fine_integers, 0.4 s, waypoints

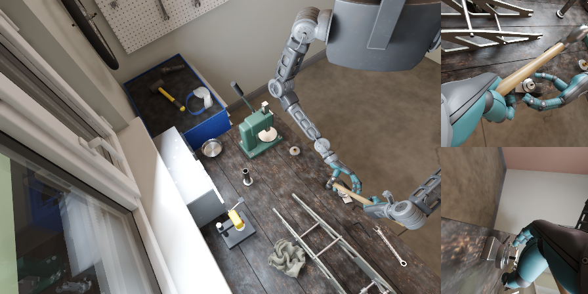R 424 38 46, 86 14 -49, -12 99 8, 69, tips 16 12 124, 20 87 125, 4 106 126, -13 107 121. L 452 139 113, -82 -5 -56, -50 52 69, 0, tips 8 -66 107, 14 -32 94, 5 -51 67, -9 -37 60. Base. Camera 968 -103 1243, -43 -35 -83, -36 91 -20
42418,3770,4632,-702,20862,1590,6943,1630,1219,12356,2046,8719,12543,382,10604,12556,-1256,10712,12147,45237,13918,11279,11122,-19173,-5210,0,792,-6619,10691,1383,-3224,9411,513,-5105,6713,-873,-3666,6013,0,0,0

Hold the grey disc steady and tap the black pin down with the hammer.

42434,3780,3787,-700,20854,1593,6983,1597,1275,12420,2049,8699,12544,385,10560,12565,-1254,10712,12149,45314,13885,11396,11026,-19213,-5022,0,1639,-8134,9450,928,-2867,8466,530,-5075,6286,-888,-3824,5482,-1,0,1
